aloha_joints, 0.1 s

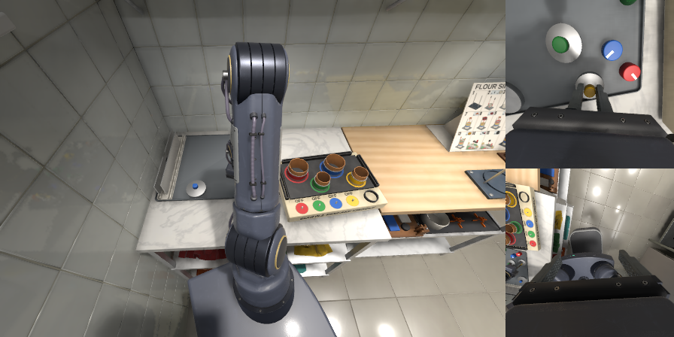R joints -33 16 10 68 -18 109 39, 369 -79 463, 0 0 -100, 0 -100 0, 110. L joints 43 16 -37 125 14 23 -37, 129 493 33, 0 0 -100, 79 -61 0, 23. Torso joints 530. Base. Head 68 52. Camera 0 71 717, 23 57 -79, 93 -37 0
[0.750, 0.280, -0.651, 2.190, 0.240, 0.394, -0.643, 0.21, -0.571, 0.281, 0.181, 1.187, -0.321, 1.909, 0.680, 1.00, 0.530, 0.000, 0.000, 0.000, 1.186, 0.909]

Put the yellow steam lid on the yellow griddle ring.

[0.750, 0.280, -0.651, 2.190, 0.239, 0.394, -0.643, 0.16, -0.571, 0.281, 0.181, 1.187, -0.321, 1.909, 0.680, 1.00, 0.530, 0.000, 0.000, 0.000, 1.184, 0.908]
